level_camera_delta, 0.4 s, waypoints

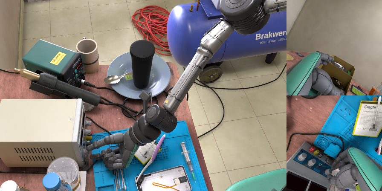R -112 794 393, -98 14 -16, 15 98 -9, 13, tips 15 27 124, 15 67 125, 6 43 74, -10 40 66, -21 39 60. L 314 646 -22, -94 19 30, 35 41 84, 96, tips 15 12 123, 21 -106 124, 4 -106 125, -13 -107 122, -28 -104 102. Camera 855, 2 80 59, 100 -3 0

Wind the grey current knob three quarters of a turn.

R497500501586487500499t500500500i500500500m500500500r499500499l500500500 L500500500
